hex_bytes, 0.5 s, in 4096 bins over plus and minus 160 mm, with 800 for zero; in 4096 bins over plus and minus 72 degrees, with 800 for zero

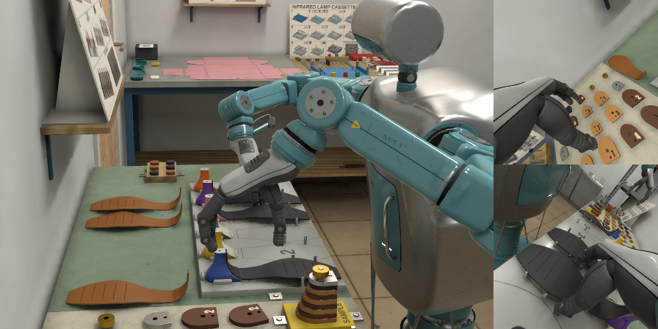R 32 569 1451, 13 99 2, 11 0 -99, 81, tips 15 -2 124, 24 95 125, 7 93 125. L 4 395 833, 0 100 0, 99 0 13, 80, tips 15 1 124, 24 -94 125, 6 -94 125. Base. Camera 602, 1 32 95, 100 -2 0

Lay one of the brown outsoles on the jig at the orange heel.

75E7FC66E7DF8008FD2978008008008007F28028008008008008008008008008002A2800800800800800800800800800800800800
